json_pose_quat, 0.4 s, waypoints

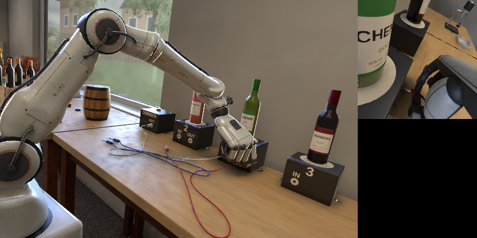R 654 -316 28, 18 4 -98, -17 -98 -7, 0, tips 27 53 153, 29 80 156, 9 64 89, -14 61 80, -31 59 72. Base. Camera -133 -574 348, 81 55 -21, 58 -80 13
{"arm": {"position": [0.654, -0.316, 0.028], "rotation": [0.026, -0.992, 0.086, -0.091], "gripper": 0.000, "thumb": [0.027, 0.053, 0.153], "index": [0.029, 0.080, 0.156], "middle": [0.009, 0.064, 0.089], "ring": [-0.014, 0.061, 0.080], "little": [-0.031, 0.059, 0.072]}, "base": [0.000, 0.000, 0.000]}

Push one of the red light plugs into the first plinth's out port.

{"arm": {"position": [0.658, -0.316, 0.028], "rotation": [0.026, -0.992, 0.085, -0.089], "thumb": [0.027, 0.071, 0.144], "index": [0.030, 0.062, 0.144], "ring": [-0.014, 0.062, 0.079]}, "base": [0.001, 0.000, 0.001]}
